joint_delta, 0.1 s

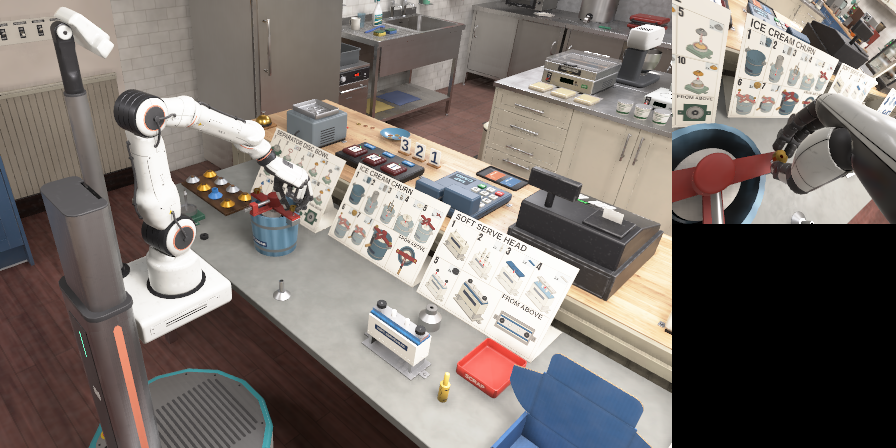R joints -12 -11 133 -57 50 68, 508 0 213, 0 0 -100, 77 -64 0, 15, tips 21 49 176, 34 86 177, 9 86 177, -14 60 79, -31 60 72. Torso joints 510. Base. Camera -504 -1229 1133, 60 60 -53, 72 -69 4

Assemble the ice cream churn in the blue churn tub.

R500505504496492512485t502527490i497486495m499486493r500500500l501500500 B500500500
